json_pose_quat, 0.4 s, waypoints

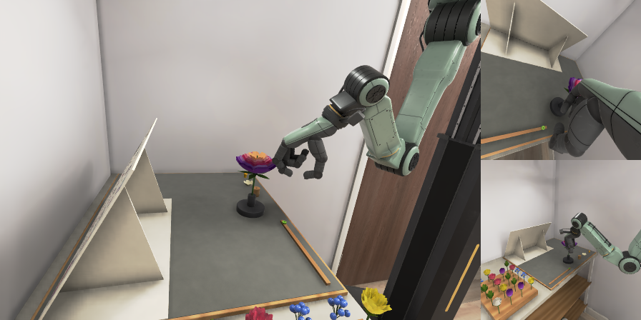R 481 251 174, -8 -2 -100, 95 -29 -7, 14, tips 22 32 129, 23 78 131, 8 52 90, -13 49 80. Base. Camera 577 836 391, 9 -95 -31, -99 -13 9
{"arm": {"position": [0.481, 0.251, 0.174], "rotation": [0.014, -0.803, -0.595, 0.039], "gripper": 0.014, "thumb": [0.022, 0.032, 0.129], "index": [0.023, 0.078, 0.131], "middle": [0.008, 0.052, 0.090], "ring": [-0.013, 0.049, 0.080]}, "base": [0.000, 0.000, 0.000]}

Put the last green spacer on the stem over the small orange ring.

{"arm": {"position": [0.473, 0.240, 0.106], "rotation": [0.004, -0.912, -0.410, 0.012], "gripper": 0.009, "thumb": [0.022, 0.035, 0.128], "index": [0.023, 0.075, 0.131], "middle": [0.007, 0.052, 0.090], "ring": [-0.013, 0.049, 0.079]}}
